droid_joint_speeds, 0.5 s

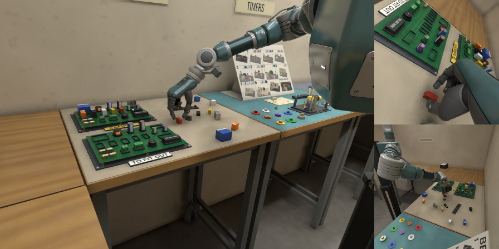R joints 54 87 -80 107 102 -33 -36, 438 -333 883, 0 -1 -100, 73 69 0, 13, tips 15 27 124, 15 67 125, 7 44 74, -10 40 66, -21 39 59. Torso joints 733. Base. Camera 204 438 1178, 24 -90 -38, -96 -27 5

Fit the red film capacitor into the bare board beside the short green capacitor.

[-0.05, -0.03, -0.02, -0.06, 0.08, 0.05, -0.13, 0.93, 0.000, 0.008, 0.000, 0.001, -0.007, 0.000, 0.000, 0.000, 0.000, 0.000, 0.000, 0.000, 0.000, 0.000, 0.000, 0.000, 0.000, 0.000, 0.000]
